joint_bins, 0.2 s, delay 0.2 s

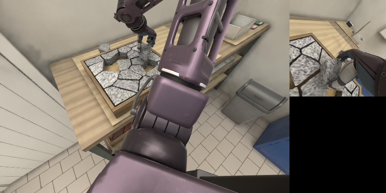R joints 14 137 -44 113 91 -71 120, 223 -561 130, 0 0 -100, -46 -89 0, 68, tips 12 -2 105, 21 81 105, 5 77 105, -8 36 47, -18 35 43. Torso joints 575. Base. Head -72 54. Camera 72 -73 427, 18 -56 -81, -95 -30 0

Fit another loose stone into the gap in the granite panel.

121 135 127 133 147 124 151 170 128 128 128 128 128 128 128 128 128 128 128 128 128 128 128 127 128 128 128 128 128
